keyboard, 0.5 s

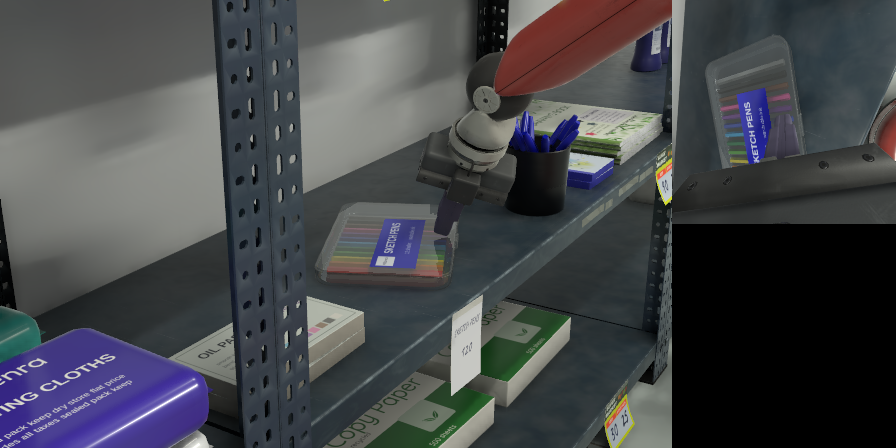R 130 430 1169, -23 88 41, 95 29 -9, 0. Camera 469, -1 34 94, 100 2 0

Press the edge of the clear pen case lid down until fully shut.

> f4
